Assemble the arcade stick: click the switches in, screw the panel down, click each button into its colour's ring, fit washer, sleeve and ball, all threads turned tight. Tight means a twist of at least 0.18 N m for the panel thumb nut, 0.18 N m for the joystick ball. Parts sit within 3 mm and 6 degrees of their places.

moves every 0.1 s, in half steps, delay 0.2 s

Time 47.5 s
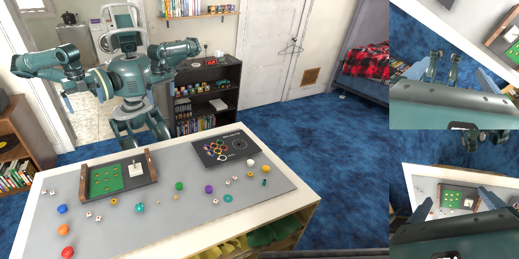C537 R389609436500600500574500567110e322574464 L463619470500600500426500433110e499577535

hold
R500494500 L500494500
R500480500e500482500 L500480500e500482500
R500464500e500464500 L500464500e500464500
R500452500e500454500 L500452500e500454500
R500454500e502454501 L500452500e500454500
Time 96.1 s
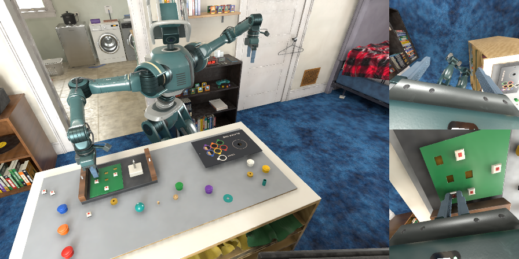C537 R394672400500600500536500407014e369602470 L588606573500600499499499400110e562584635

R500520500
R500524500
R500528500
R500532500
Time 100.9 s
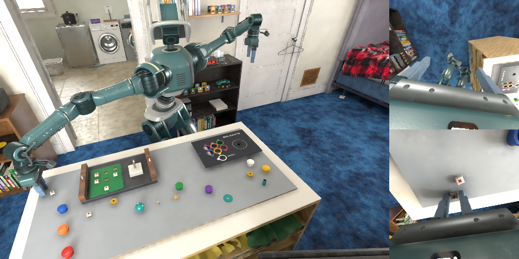C537 R345678383500600500537500407019e379611449 L588606573500600500499500400110e562584635

hold
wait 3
R500486500
R504468501
R523450506
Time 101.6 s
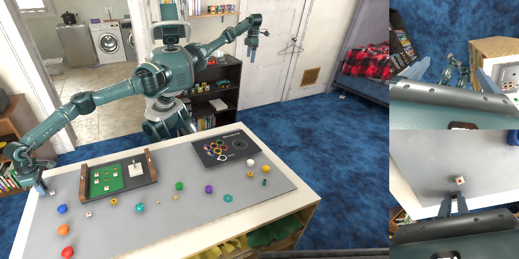C537 R345678383500600500536500407014e379611449 L588606573500600500499500400110e562584635

R551440511
R585438515e472466554
R610444520500500498500e477474551
R622448522
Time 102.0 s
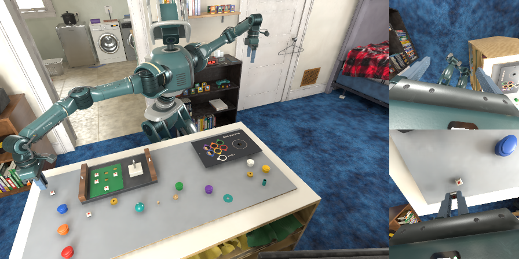C537 R350669384499600500536500407014e375605455 L588606573500600500499500400110e562584635

R626456525
R630472523
R630494523e500498500
R620524521e501512494
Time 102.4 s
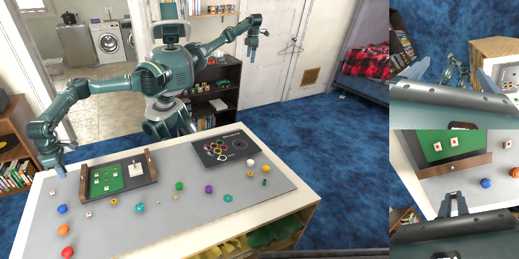C537 R371658387499600499536500407014e371599464 L588606573500600500499500400110e562584635

R604546519
R581554514503500496500
R557550510 L500502500
R531538506
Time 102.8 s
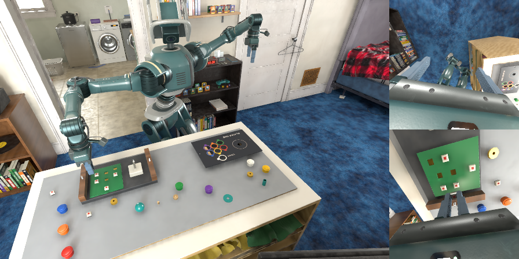C537 R398660393499600499536500407014e372600463 L588606573500600500498500400110e562583635

R514528502
R504516501
hold
hold
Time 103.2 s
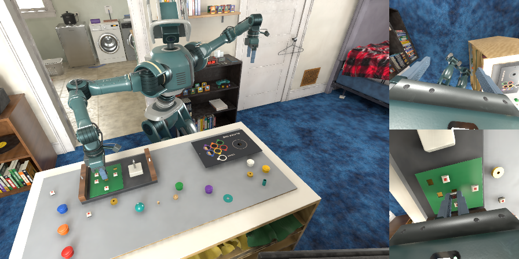C537 R406669394500600501536500407014e373601460 L588606573500600500498500400110e562584635

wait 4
R498500500
R498502500
R498506500
R500510500
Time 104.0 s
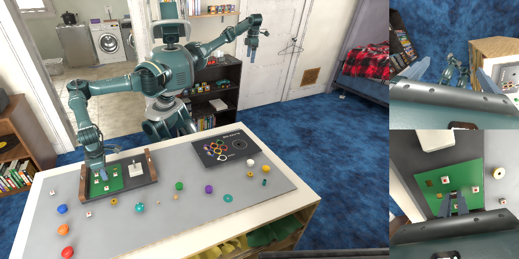C537 R406670394500600500536500407014e373601460 L588606573500600500499500400110e562584635

R500510500
R500510498
R500510498
R500512500
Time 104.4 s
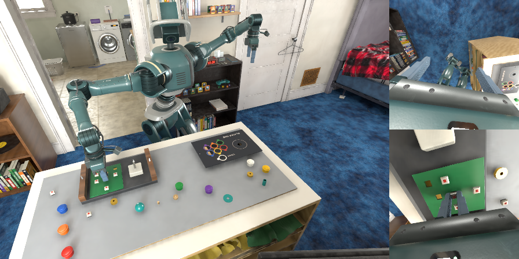C537 R406672394500600500536500407014e373601460 L588606573500600500499500400110e562584635

R500512502
R500516502e500508500
R500520502e500508500
R500522500e500508498
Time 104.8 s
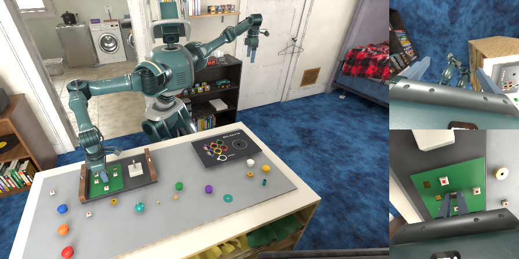C537 R406673394500600500536500407014e373601460 L588606573500600499499499400110e562584635

R500526500
R500530500
R499504496500500500500
R498504498
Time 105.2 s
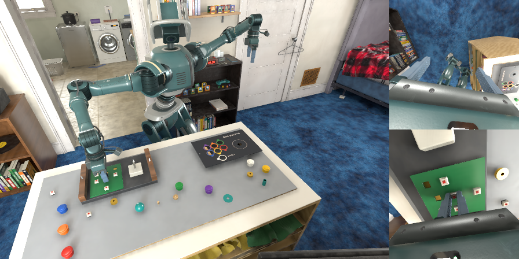C537 R406673394500600499536499407014e373602460 L588606573500600499498499400110e562584635

L499496496
hold
hold
hold
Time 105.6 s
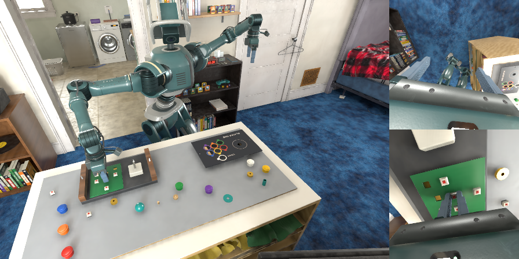C537 R406673394500600500536500407014e373602460 L588606573500600499499499400110e562584635

R500502500500500500500
hold
hold
hold
R500500500
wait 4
R500500500500500500510
R500500500500500500508
hold
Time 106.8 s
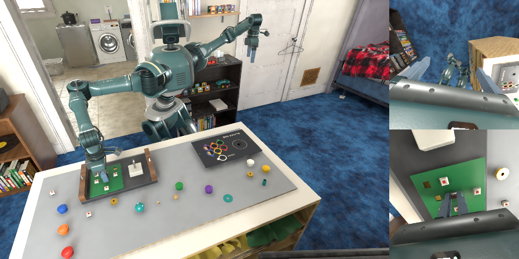C537 R406673394500600500536500407014e373602460 L588606573500600500499500400110e562584635

hold
R500494500
R500478500
R486460498500512500505
R461442489500534500500
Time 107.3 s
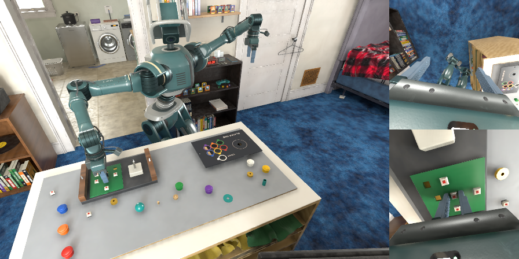C537 R406673394500600500536500407022e373602460 L588606573500600500499500400110e562584635

R428438481500556500500e496488513
R399446476500572500500e496494509
R377468470500580500500e500496502
R370498467500584500500e503500492
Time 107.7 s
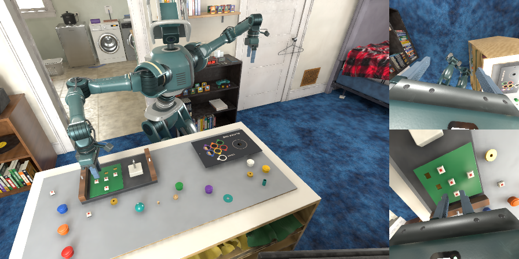C537 R398662392500600500515500401027e372599462 L588606573500600500499500400110e562584635

R371524469500586500500e508510479
R383544471500584500500e512520470
R401554474500578502500e515530462
R420552480500568502500
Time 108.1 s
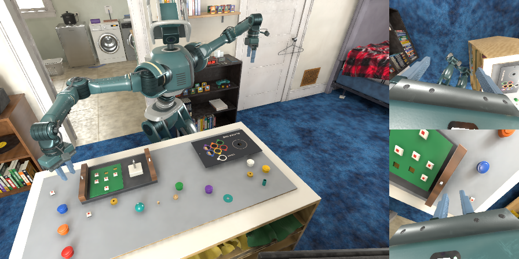C537 R373660386501600500456501410027e373599461 L588606573500600499499499400110e562584635

R444544486500550502500
R471534491500526502500
R491524496
R498512498
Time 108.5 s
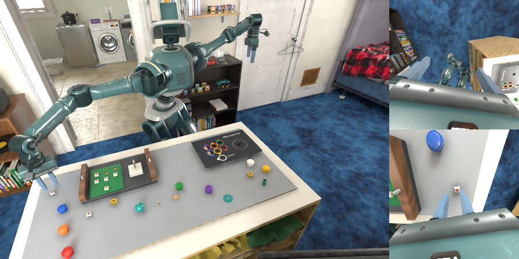C537 R355670382501600500419501442027e376605453 L588606573500600500498500400110e562584635

R500504500
hold
hold
hold
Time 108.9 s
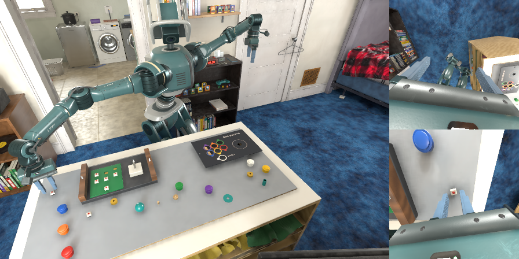C537 R354673381500600500417500445027e377606452 L588606573500600500499500400110e562584635

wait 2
R500510500
R502522500500498500500
R502524500
R502518500
R500510500
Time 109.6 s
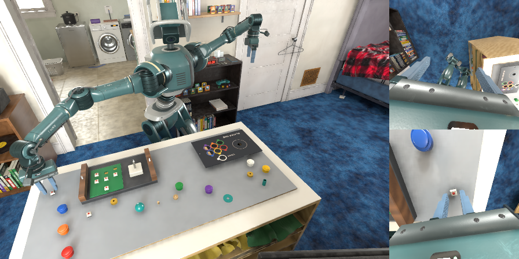C537 R354675381500600500417500444027e377607452 L588606573500600500499500400110e562584635

hold
hold
R500500500500500500473
hold
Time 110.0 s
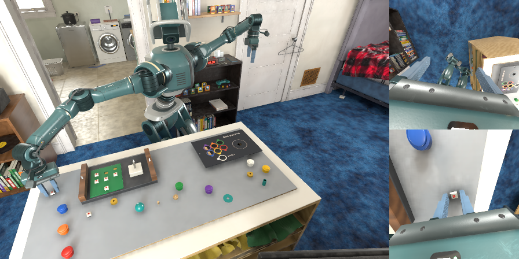C537 R354678381500600500417500444027e377608452 L588606573500600500499500400110e562584635

hold
hold
hold
hold
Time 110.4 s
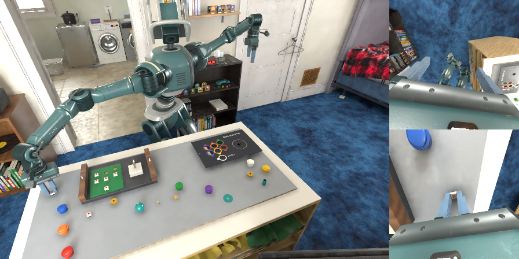C537 R354678381500600500417500444015e377608452 L588606573500600500499500400110e562584635

R500488500
R504472501
R519456507500504500500
R538444517500508500500
R562434529500510500500e476466553
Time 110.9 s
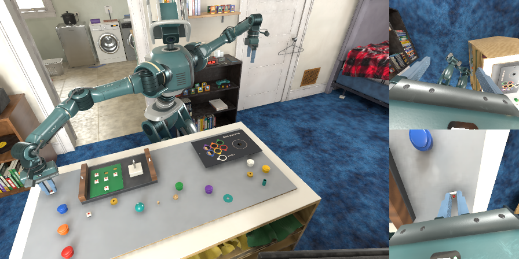C537 R354676381500600500417500444014e377607452 L588606573500600500499500400110e562584635

R582430539500510498500e477466559
R596438544500510498500e481474551
R603454547502512498500
R607482548500512498500
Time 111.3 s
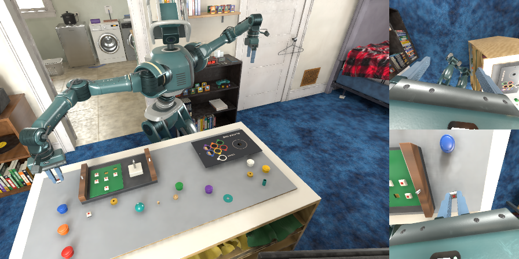C537 R364664386499600500414499448014e372599462 L588606573500600500499500400110e562584635

R607508550500512498500
R596532544500512498500
R579548536502512498500e497514506
R560552527502510498500
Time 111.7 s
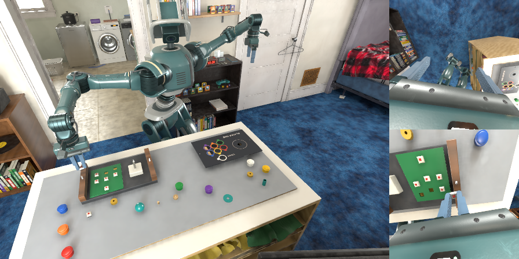C537 R388657397499600499410499456014e370595470 L588606573500600500499500400110e562583635

R545544520500508498500
R526534513
R511524506500502498500
R502514500
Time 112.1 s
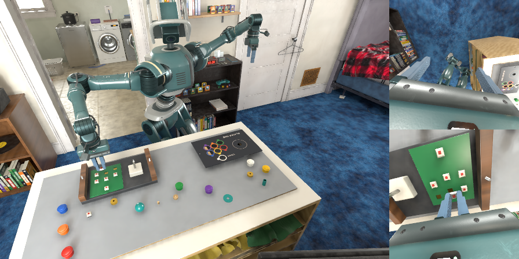C537 R400665402499600500407499463014e370597470 L588606573500600500499500400110e562584635

hold
hold
hold
hold
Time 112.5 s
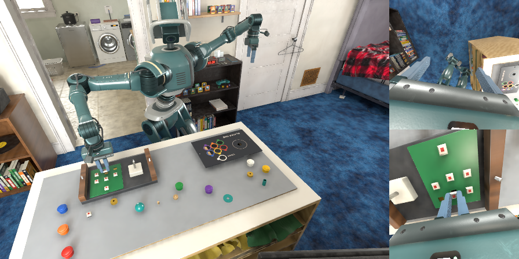C537 R403670403500600500407500464014e370598470 L588606573500600500499500400110e562584635

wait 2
R500502500
R500506500
R500510500
R500512500
R500512500
R500510500
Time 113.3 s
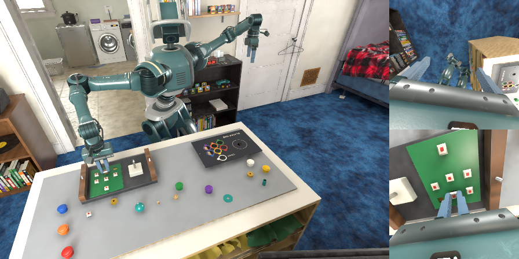C537 R403671403500600500407500464014e370598469 L588606573500600500499500400110e562584635

R500512500
R500514500
R500518500
R500522500
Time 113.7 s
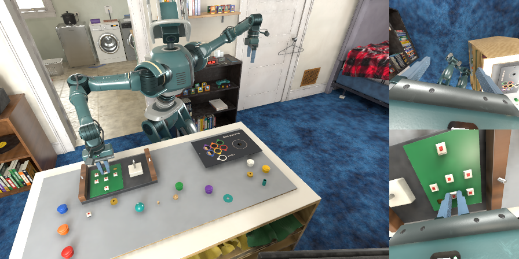C537 R403672403500600500407500464014e370598469 L588606573500600499499499400110e562583635

R500526500
R500532500
R499504496
R498502498
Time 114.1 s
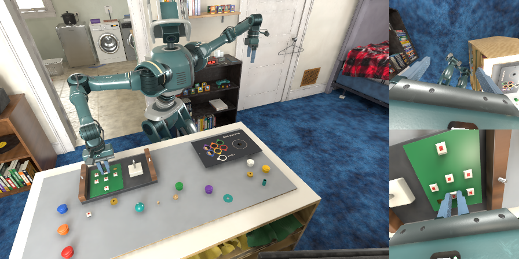C537 R403673404500600499407500464014e370598469 L588606573500600499499499400110e562583635

hold
hold
hold
hold
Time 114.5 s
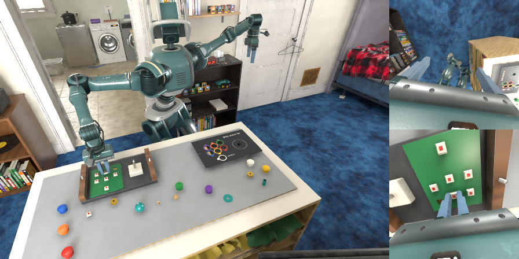C537 R403673403500600500407500464014e370598469 L588606573500600499499499400110e562584635

R500500500
hold
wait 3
R500500500500500500510
R500500500500500500508
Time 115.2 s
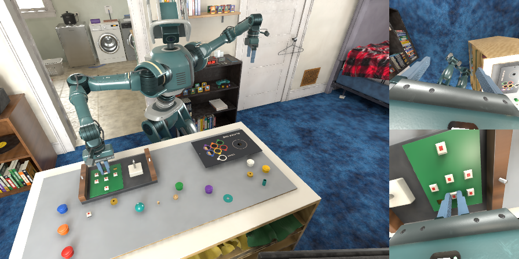C537 R403673403500600500407500464014e370598469 L588606573500600500499500400110e562584635

hold
hold
R500494500
R500482500
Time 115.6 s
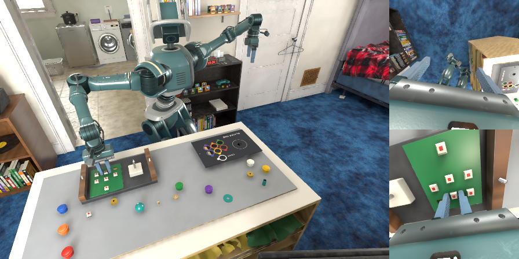C537 R403673403500600500407500464022e370598469 L588606573500600500499500400110e562584635

R498470487
R498462465
R499464435500498500505
R497472402500496500500e528512426
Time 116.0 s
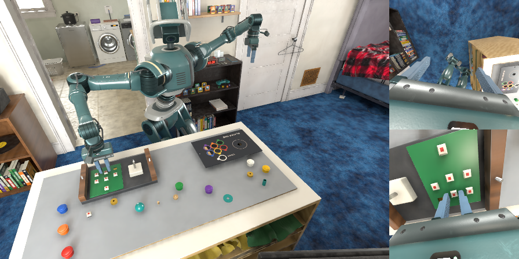C537 R402669403500600500407500464022e370597469 L588606573500600500499500400110e562584635

R497480382500494500500
R498488374500494502500
R499500380500494502500
R499518394500492502500
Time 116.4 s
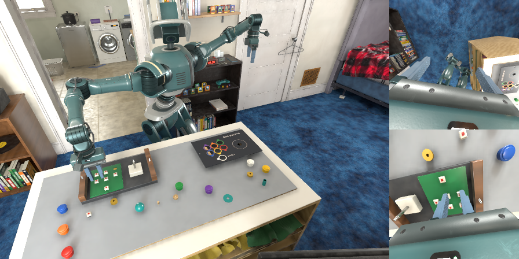C537 R402663384501600500408501462027e376598455 L588606573500600499499500400110e562584635

R495534414498492502500
R496542434498494502500
R496538457498496502500
R498532479
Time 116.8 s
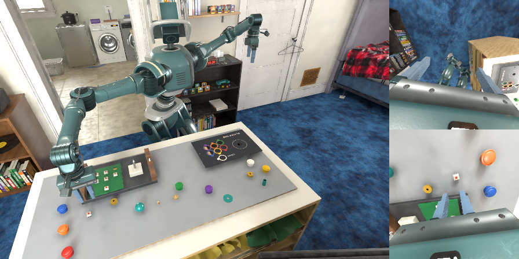C537 R402665364500600501409501458027e389601436 L588606573500600499499499400110e562584635

R497522493
hold
hold
hold
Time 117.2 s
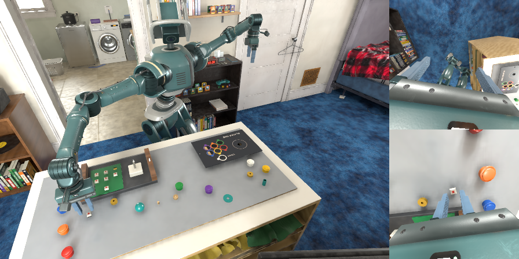C537 R402672357500600500410500455027e395602430 L588606573500600499499499400110e562584635

hold
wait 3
R502512500500498500500
R504522499500496500500
R504524499
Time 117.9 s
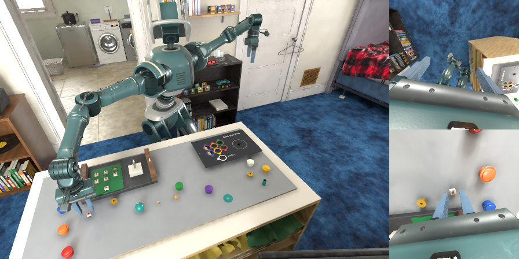C537 R402673357500600500410500455027e395602430 L588606573500600500499500400110e562584635

R502518500
R502510500
R500504500
hold
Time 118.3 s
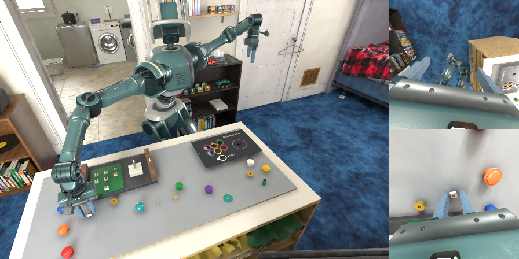C537 R402677356500600500411500454027e396603429 L588606573500600500499500400110e562584635

hold
R500500500500500500473
hold
hold
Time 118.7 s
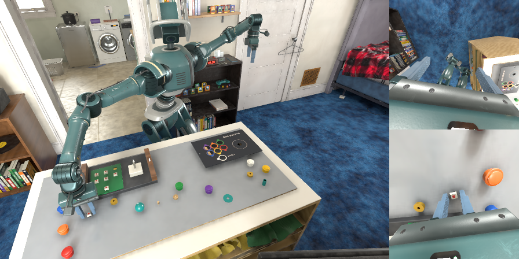C537 R402677356500600500411500454027e396603429 L588606573500600500499500400110e562584635

hold
hold
hold
R502486500
R501470506
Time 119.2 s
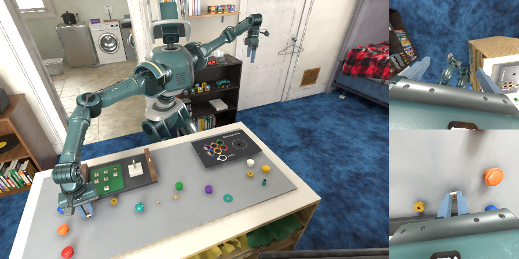C537 R402677356500600500411500454014e396603429 L588606573500600500499500400110e562584635

R505456531500502498500e459496533
R507448560500504498500
R514448590500506500500
R518456615502506500500
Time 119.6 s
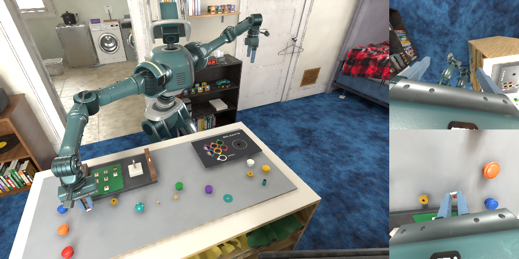C537 R403672359500600500411500454014e393602432 L588606573500600500499500400110e562584635

R522474628502506498500e434484598
R521490632502506498500e444488598
R520506626502508498500e458488588
R518516615502508498500e467490581
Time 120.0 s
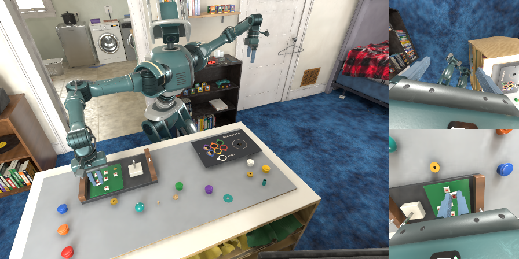C537 R407663384500600499409499459014e378598451 L588606573500600500499500400110e562584635

R516520594502506498500
R511520573502504498500
R507522542
R503524517502502500500
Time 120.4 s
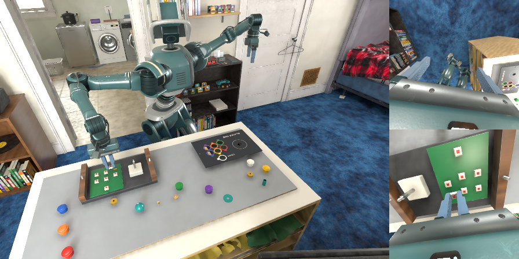C537 R409665404500600499407499463014e370596468 L588606573500600500499500400110e562584635

R502516502
hold
hold
R500500500
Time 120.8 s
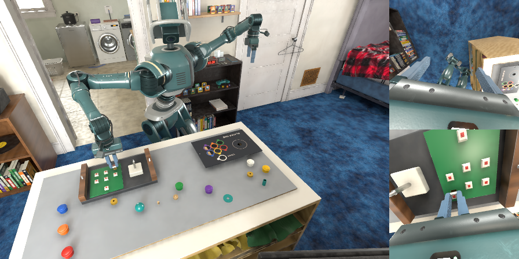C537 R410670410500600500407500464014e370595470 L588606573500600500499500400110e562584635

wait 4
R500502498
R500506498
R500510500
R500510500
R500510500
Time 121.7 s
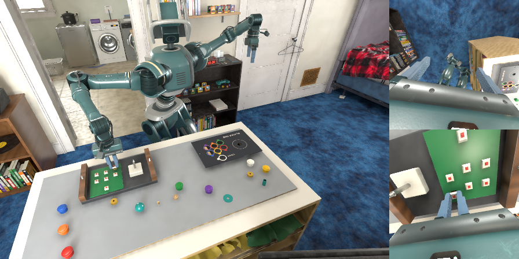C537 R410670409500600500407500464014e370595470 L588606573500600500499500400110e562584635

R500510500
R500512500
R500512500
R500516500e501510496
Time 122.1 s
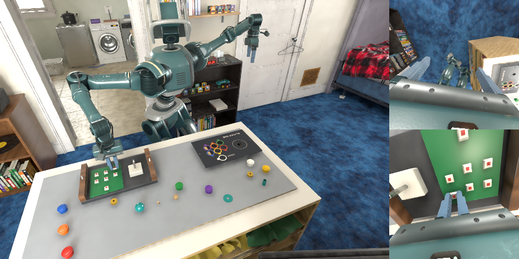C537 R410672409500600500407500464014e370596469 L588606573500600500499500400110e562584635

R500520500
R500524500
R500528500
R500532500
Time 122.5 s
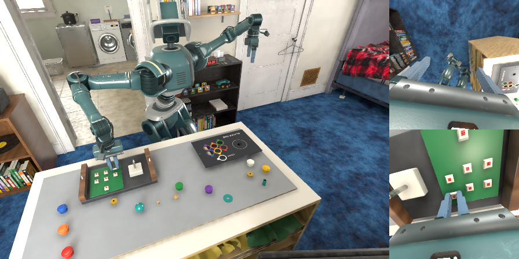C537 R410672409500600499407499464014e370596469 L588606573500600499498499400110e562583635

R500502498
hold
hold
hold
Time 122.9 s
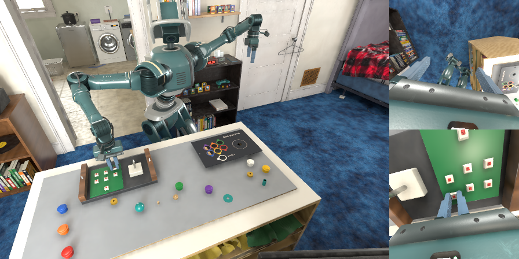C537 R410673409500600500407500464014e370596469 L588606573500600500499500400110e562584635

hold
hold
R500500500500500500510
R500500500500500500508
hold
